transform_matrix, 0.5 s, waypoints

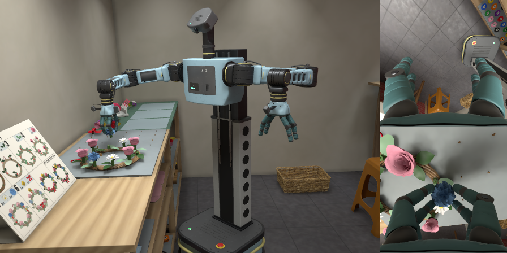R 506 -265 115, 1 0 -100, -81 -59 0, 31, tips 19 -23 130, 19 24 130, -19 24 131, -19 -24 131. L 202 501 159, 0 0 -100, 0 -100 0, 112, tips 19 66 131, 19 -66 131, -19 -66 131, -19 66 131. Base. Camera 1250 1149 513, -65 -72 -25, -73 68 -5
right matrix: 0.589 -0.808 0.006 0.506 -0.808 -0.589 -0.002 -0.265 0.006 -0.004 -1.000 0.115; gripper: 0.031; thumb: 0.019 -0.023 0.130; index: 0.019 0.024 0.130; middle: -0.019 0.024 0.131; ring: -0.019 -0.024 0.131
left matrix: 1.000 0.000 -0.002 0.202 0.000 -1.000 -0.001 0.501 -0.002 0.001 -1.000 0.159; gripper: 0.112; thumb: 0.019 0.066 0.131; index: 0.019 -0.066 0.131; middle: -0.019 -0.066 0.131; ring: -0.019 0.066 0.131
base: 0.000 0.000 0.000

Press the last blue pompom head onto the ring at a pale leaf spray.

right matrix: 0.630 -0.777 0.013 0.529 -0.776 -0.630 -0.018 -0.256 0.022 0.001 -1.000 0.095; gripper: 0.014; thumb: 0.019 -0.019 0.130; index: 0.019 0.018 0.129; middle: -0.019 0.019 0.129; ring: -0.019 -0.018 0.129
left matrix: 1.000 0.000 -0.001 0.202 0.000 -1.000 0.000 0.501 -0.001 0.000 -1.000 0.159
